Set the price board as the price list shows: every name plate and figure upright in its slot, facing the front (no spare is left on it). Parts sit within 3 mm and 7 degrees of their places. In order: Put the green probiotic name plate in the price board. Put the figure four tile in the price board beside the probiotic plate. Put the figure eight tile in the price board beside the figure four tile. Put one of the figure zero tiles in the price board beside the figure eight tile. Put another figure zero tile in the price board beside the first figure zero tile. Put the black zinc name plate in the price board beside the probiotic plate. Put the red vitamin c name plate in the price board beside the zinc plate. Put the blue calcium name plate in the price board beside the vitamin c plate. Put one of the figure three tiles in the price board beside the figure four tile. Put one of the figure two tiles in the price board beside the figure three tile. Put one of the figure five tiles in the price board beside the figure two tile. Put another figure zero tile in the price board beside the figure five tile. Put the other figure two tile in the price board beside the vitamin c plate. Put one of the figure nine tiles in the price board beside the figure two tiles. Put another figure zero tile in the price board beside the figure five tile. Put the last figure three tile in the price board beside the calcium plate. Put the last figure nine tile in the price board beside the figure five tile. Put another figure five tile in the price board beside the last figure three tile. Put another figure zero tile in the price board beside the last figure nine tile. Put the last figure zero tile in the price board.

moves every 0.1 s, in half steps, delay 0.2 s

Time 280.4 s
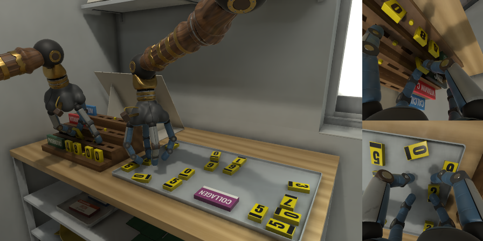C516 R474582435505599484469516594056t500462679i538500679m501537678r461500679e525470367 L402567468500595530446525419008t500514678i616500677m500487678r385500676e335514368

R503490497 L512508511476500515500t500499499m500502499e512448599
R500480500500500500500 L508508510481500510500t500501500m500499500
R493474515510500502500m499501500 L503504503489500506500t500502500m500499500
R487476530519500506500m500498499e513490499 Lt500502500m500497501
R484488535521500508500
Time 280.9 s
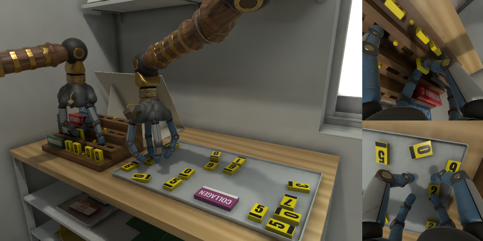C516 R475578437505599487469514594061t500462679i538500679m500542680r461500679e528469366 L405569470488599511445503417009t500517679i616500677m500488677r385500676e338503389

R489500532519500506500 Li504500498m500496501r496500498
R492504519511500504500 Lm501495501
Rm500499500 Lt500499500
R500498498502500500500 Lm501494502
Lm501493503
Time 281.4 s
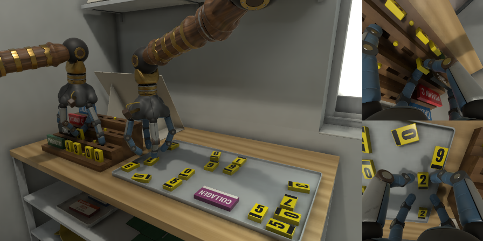C516 R472578444500600499469501595059t500462679i538500679m500540679r461500679e529469365 L404569470488599511445503417011t500517678i619500676m499487677r381500675e338503389

R500500498
R500512498502500500500 Lm501492504
R502524498
R502530498 Lm501492504
R500528498 Lm501491504
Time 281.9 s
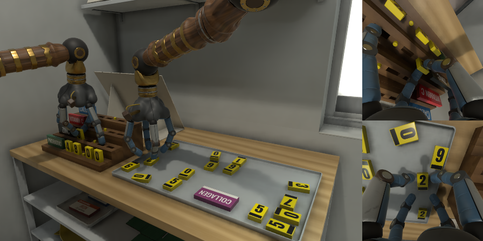C516 R472580444500600500468500595058t500462679i538500679m500539679r461500679e528471364 L404569470488599511445503417011t500516679i619500676m499486677r381500675e338503389

R500522498 Lm501491505
R500514498t500503500i498500500m500497500r503500500 Lm501490505
R500508498t500509500i492500500m500491500r509500500
Rt500502499i498500499m500498499r503500499 Lm501489505
Rt500505498i493500498m500493497r507500497
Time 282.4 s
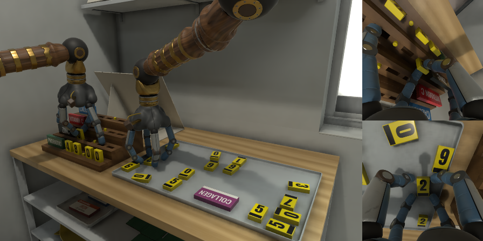C516 R472586444500600500469500595052t500465679i536500679m500536679r464500679e526473364 L404569470488599511445503417011t500516678i619500676m500486677r381500675e338503389

R498504498t500506497i491499496m500491496r509500496 Lm501489505
Lm501488505
Ri493499498
Rr506501498 Lm502487505
R498500498 Lm502487506
R500494498e501492504
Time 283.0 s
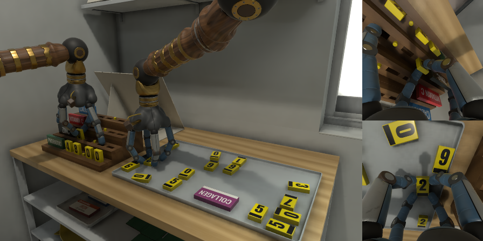C516 R472586444500600500468500595044t500468678i532501678m500532678r469499678e526474364 L404569470488599511445503417011t500516678i619500676m500486678r381500675e338503389

R501484496 Lm502486506
R503466497502504500500
R505452495502514500500 L502496498
R511454494502540502500 L505472497m501485506
R512466492501562504500e518506481 L515448497499500496500t500503500m501483505
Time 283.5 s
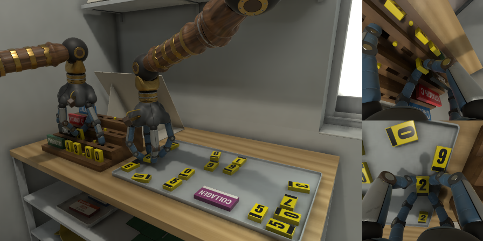C516 R472581444500600501471499596044t500468678i532501678m500532678r469499678e528472364 L404569470488599511445503417012t500516678i619500676m500485678r381500675e338503388

R515474489501572504500e515512477 L541440490488492481500
R515474489503574505500i493498497m498494498r506502498e515520468 L568444480473484464500i513500493m499504497r487500493
R515478489505574507500e516528463 L583454475464476458500i517500490m499510496r482500490
R515480489506574509500e515532456 L592464473461472461500i519500487m499510496
R519480488507572514500e518534446 L598472472460468469500i513500491r486500490
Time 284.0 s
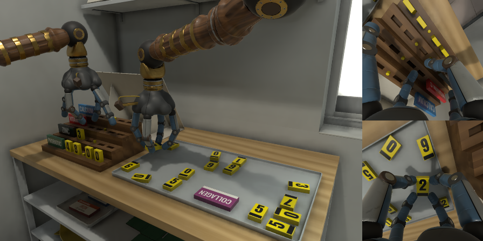C516 R476572442497600505538497592044t500468678i532501678m500532678r468500678e536475355 L418555466510599495455500411025t500519678i630500670m500475681r370500669e343502393

R519480486509570516500 L602478473456464474500i510500492r490500492
R519482486508570520500 L605482469456462485500i506500495r492500494
R519480486510568522500e505552419 L605484469456462495500i504500497
R524482483513566527500e502556406 L603488467458462505500
R524482483517562534500e498556393 L601490466458462516500i501500499
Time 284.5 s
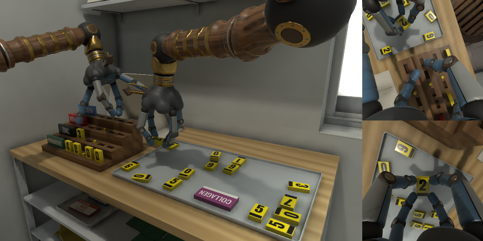C516 R481567439487598517588503547044t500468678i532501678m500532678r468500678e540488335 L447549458534587465485468406020t500519678i645500658m500480679r354500658e359497400

R527484481520554539500e514532395 L597494467462464525500
R527484481522546541500e537502402 L592496471467466530500
R526484483527536547500e549484402 L586500469470466535500i503500497
R526486483532526550500e548478402 L580502470473468539500i503500497
R526488483532518544500e527488412 L570502470481476533500
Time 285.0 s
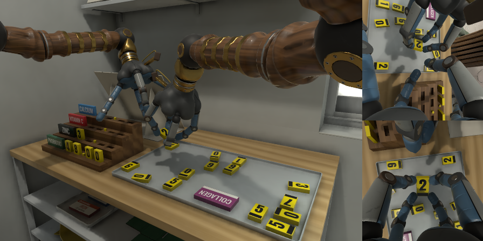C516 R488562436467583546594535505044t500468678i532501678m500532678r468500678e546494306 L474548449528579446527439425020t500519678i644500660m500480679r354500658e384484409

R521488486526510530500i493497497m497494497r506503497e507498436 L555502473492486519500
R512490492519504518500e503500466 L533504480498494508500
hold
L497498497
hold
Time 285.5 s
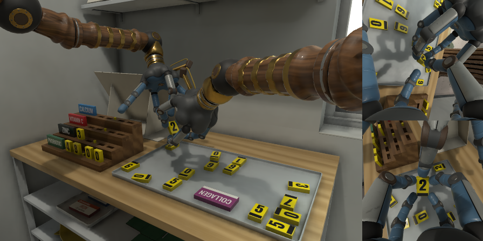C516 R492558434454561564582556505044t500468678i532501678m500532678r468500678e550493290 L487549443521578441546439436020t500519678i643500660m500480679r354500658e400474410

hold
hold
hold
R497498497
L495496497
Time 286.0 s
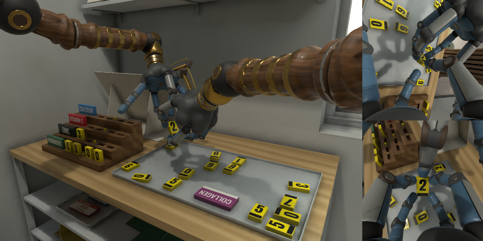C516 R492558434454561564583556505044t500468678i532501678m500532678r468500678e550493290 L487549443522578441546439436020t500519678i643500660m500480679r354500658e400475410

hold
hold
hold
L499508494498502500500
L501516488
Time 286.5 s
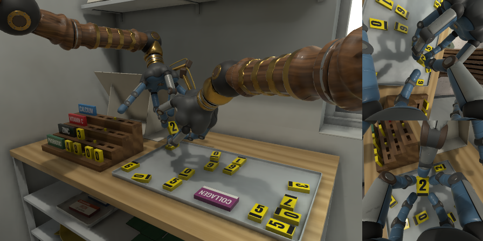C516 R492558434454561564583556505044t500468678i532501678m500532678r468500678e550493290 L486549443522578441546439436020t500519678i643500660m500480679r354500658e399475410

Ri493496497m497494498r506503498 L503520484
L503520484500500500500
L503514486
L502506490t500498500i503500498m500503500
L499504494500500500500t500496500m500505500
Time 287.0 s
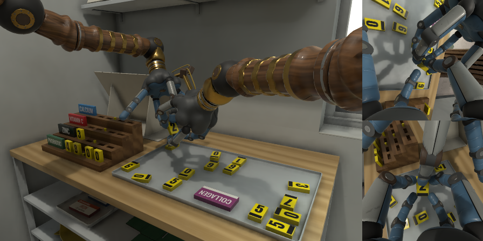C516 R492558434454561564583556505044t500468678i532500678m500532678r468500678e550493290 L488554440521577440545438436020t500519678i643500660m500480679r354500658e403475409

Rt500504499i495497498m498495499r505502498 L497500495m500505500
R498496498t500501499i498499499m499498499r502501499 Lt500496500m500505500
Rt500499500i501500500m500501500r499500500 Lt500501500m500505500
Rt500499500i501500500r499500500 L497496497m500505500
R496496499t500498500i502499500m500502500r498500500 Lm500506500
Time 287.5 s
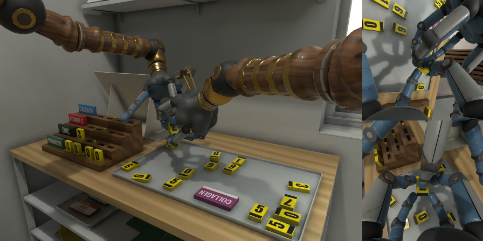C516 R492558434454562564583556505046t500467678i533501678m500533678r467500678e550493290 L489555440521577440545438436011t500516679i646500658m500486679r354500658e404475408

Rt500498500i502499500m500502500r498501500 Lt500498499m500503498
R498496498t500498500 Lt500494497i496500503m500506495r502500502
R505490487t500497500i503500500m500503500r497500500 L494500499t500492496i492500506m500508494r507500506
R513484476t500498500m500502500 L487502505t500493497i492500506r508500507
R513484476t500498500i502500500 L472494517506500499500i492500506r509500507
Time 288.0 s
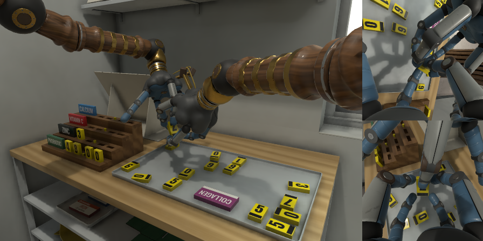C516 R493557433454562564583556505052t500464678i535501678m500536678r465500678e550492289 L488555440521577440545438436008t500516678i642500660m500488678r357500660e404474408

R506486483t500498500i502500500m500502500r498500500 L456486523512500501500i492500506r508500506
R503488486i502499501 L454486517518502500500i492500505r508500505
R503490486r498500501 L462488506525502499500i492500505r508500505e434542494
R503490484t500499501m500501501 L467490501527502500500i492500505r508500505
R505490485502498498500 L467490499527504500500i493500504r508500505
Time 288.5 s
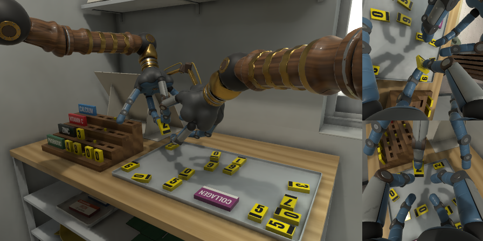C516 R496554428454562564583556505057t500462678i539500679m500538678r462500678e552490283 L479553445521585451545447428008t500515678i630500669m500488678r370500670e389484408

R507492485 L467492499527504500500i493500504r507500504
R503498478499496494500 L456492503533506499500i493500504
R496504469499490484500 L442490504543510499500
R494510462499486477500 L432488504547512500500i494500503r503500501
R488518459489484473500e523476515 L424488502549516502500
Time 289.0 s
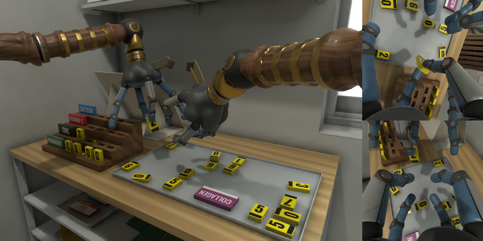C516 R497553424455563563585553508059t500461679i539500679m500539679r461500679e554489280 L470552447520595475541469414008t500515678i620500675m500488678r379500675e375494402

R484528462480482467500 L418492503550522505500
R482530468475484466500 L417494505548526506500r503500501e446552419
R483530474470488469500 L417496507541528509500e470554402
R482528478467492471500 L417498507536530512500e489554389
R483530482467494471500 L415500506534536513500e502548386
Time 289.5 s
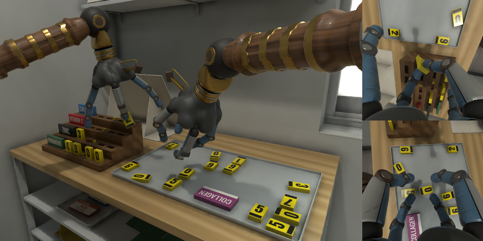C516 R495561413466582547594530516059t500461679i539500679m500539679r461500679e558484284 L449549450518597517523512404008t500515678i616500677m500488678r383500676e356509383

R483530484465494472500 L412502508529540516500e514538386
R485528485465496472500 L410506511524544520500e519528400
R486528487467498474500 L407512513518548520500
R486528491470498477500 L409520515512552521500
R488528491475500482500 L415536523504550517500
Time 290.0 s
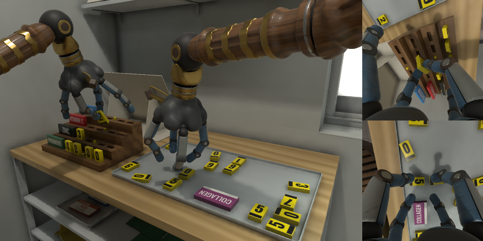C516 R492571407490598514599508515059t500461679i539500679m500539679r461500679e557480313 L424549453517591536478540411008t500515678i616500677m500488678r384500677e358523346

R490526490482500488500 L429554528501544515500
R493522492491500494500 L464558525500526510500m501507496r501500500
R495516493497500497500 L494552517
R497508495e496498509 L505530507
hold
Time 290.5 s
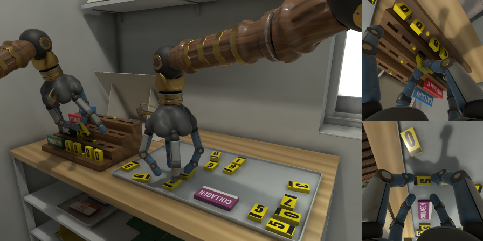C516 R490578405500600500599500515059t500461679i539500679m500539679r461500679e552481324 L410562460519593532447537423008t500515678i616500677m500488679r385500677e357523344

hold
hold
hold
hold
L500500500
R500498500
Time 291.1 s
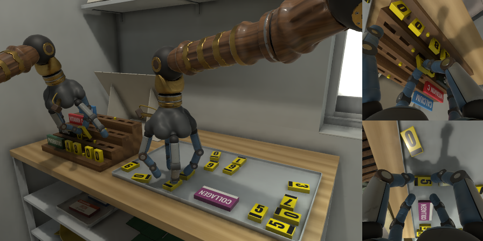C516 R490578405500600501599500515059t500461679i539500679m500539679r461500679e552481325 L410563460518593533448537423008t500515678i616500677m500488679r385500677e357523344

hold
hold
hold
R498512500 L500508502496500501500
R498524502 L501514506493498503500
R498528502 L499512506
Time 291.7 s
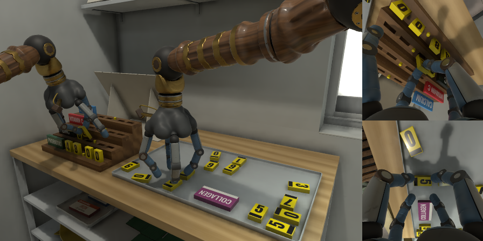C516 R490578405500600501599500515059t500461679i539500679m500539679r461500679e552481325 L411564460518593532448537423008t500515678i616500677m500488679r385500677e356522346

R498526500500498500500 L495504503498500500500t500494497m499508496
R500522498 L496500499500500502500
R499514496t500504500i497500500m500497500r503500500 L498500498505498505500
R498508498t500509500i491500500m500491500r509500500 L506502493509494514500
Rt500504499i498500499m500498499r503500499 L510502490514490519500
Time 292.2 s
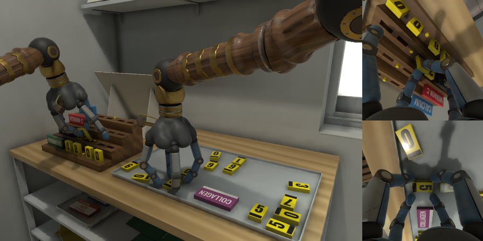C516 R490585405500600500599500516059t500461679i539500679m500539679r461500679e549484325 L410566462515594530448534422008t500515678i616500677m500488679r385500677e355522348

Rt500504498i493500497m500493497r507500497 L508500490511492515500
Rt500506497i490500496m500490496r510500496 L504500493
R498502498i491500497 L498500498497500503500
Ri493501498m501493499r508499498 L500500502491500504500e474490548
Ri494503498r507498498 L503500507484500507500
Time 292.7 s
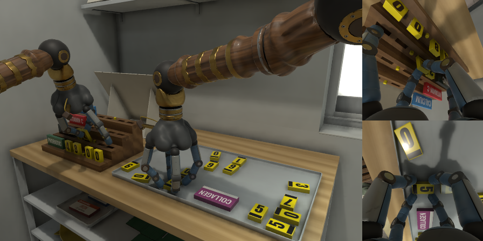C516 R490586405500600500599500516043t500469678i531498677m499531677r468501678e549484325 L412567460504593537448534421008t500515678i616500677m500488679r385500677e357522347

R498500500m502495498 L504502511479500512500
R498494500r507497498e502494509 L507504514474502515500
R500486498 L509506514472502515500t500496498m500506497
R500474498 L508508512477500513500t500499499m500502499
R498466498 L506506509481500512500t500501500m500499500
